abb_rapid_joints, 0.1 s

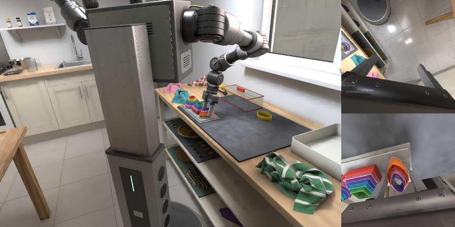R joints 73 26 -111 94 -56 -2 22, 428 -154 56, -19 20 -96, -73 -68 0, 58. L joints -7 132 10 112 -72 38 125, 380 507 499, 0 0 -100, 0 100 0, 110. Torso joints 850. Base. Camera -730 -452 589, 83 38 -40, 39 -92 -8
T_ROB_R: MoveAbsJ [72.8,26.5,-110.6,93.8,-56.2,-2.3,21.8], vmax, fine, tool0;
T_ROB_R: g_MoveTo 58.0;
T_ROB_L: MoveAbsJ [-7.2,131.6,10.3,112.3,-72.2,37.9,125.0], vmax, fine, tool0;
T_ROB_L: g_MoveTo 110.0;
Set_torso [850.4];
Set_base [0.0,0.0,0.0];

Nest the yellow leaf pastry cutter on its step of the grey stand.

T_ROB_R: MoveAbsJ [73.0,26.6,-110.5,94.2,-56.4,-2.3,22.1], vmax, fine, tool0;
T_ROB_R: g_MoveTo 67.0;
